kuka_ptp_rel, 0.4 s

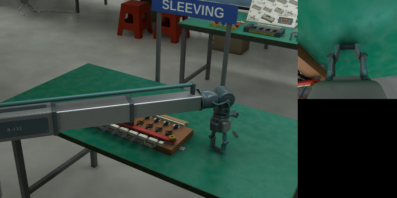R joints 8 90 245 245 0 -90 -27, 991 -132 25, 0 0 -100, 33 -94 0, 44. Torso joints 546. Base. Camera 186 -1218 903, 37 81 -45, 91 -41 1

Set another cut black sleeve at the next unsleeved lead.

PTP_REL {A1 -2.31, A2 2.63, A3 -34.0, A4 -34.1, A5 -0.01, A6 -2.57, A7 23.61}
GRIP(39.9)
